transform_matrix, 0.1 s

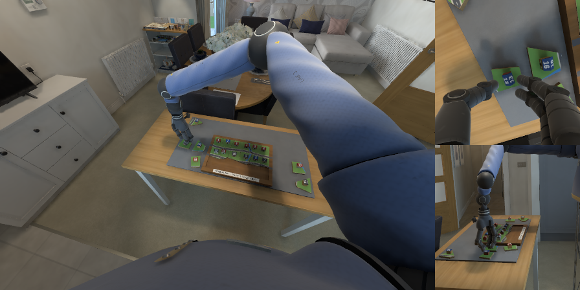R 756 202 71, 0 0 -100, -65 -76 0, 34, tips 0 -29 177, 15 28 178, -15 27 178. Base. Camera 135 -3 762, 63 -1 -77, -2 -100 0
matrix: 0.761 -0.649 -0.001 0.756 -0.649 -0.761 -0.002 0.202 0.001 0.002 -1.000 0.071; gripper: 0.034; thumb: 0.000 -0.029 0.177; index: 0.015 0.028 0.178; middle: -0.015 0.027 0.178
base: 0.000 0.000 0.000

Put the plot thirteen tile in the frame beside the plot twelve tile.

matrix: 0.761 -0.649 -0.001 0.756 -0.649 -0.761 -0.002 0.202 0.001 0.002 -1.000 0.059; thumb: 0.000 -0.029 0.176
